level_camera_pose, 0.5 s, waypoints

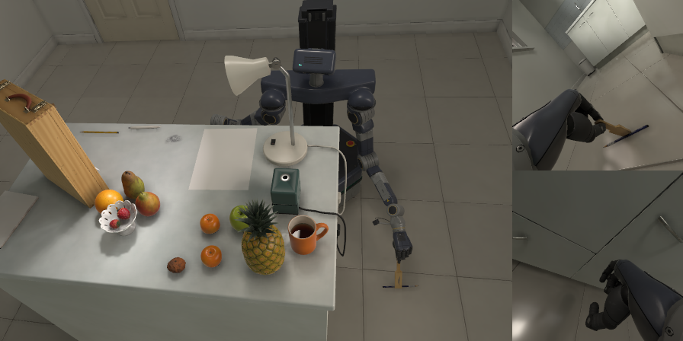R -373 1484 1300, 0 100 0, -40 0 -92, 27, tips 16 18 107, 16 76 108, 6 43 74, -10 40 66, -21 39 60. L 458 1800 895, 1 89 -45, -3 45 89, 0, tips 15 -37 125, 16 -52 126, 6 -45 62, -10 -43 56, -22 -42 51. Camera 1955, -10 76 64, 99 13 0
R407871575500600500460500408027t500500500i500500500m500500500r500500500l500500500 L614950474501589455497545589000t500500500i500500500m500500500r500500500l500500500

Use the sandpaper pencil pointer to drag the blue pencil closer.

Ri500499500 L615950502501589455497545589000t502487496i502512495
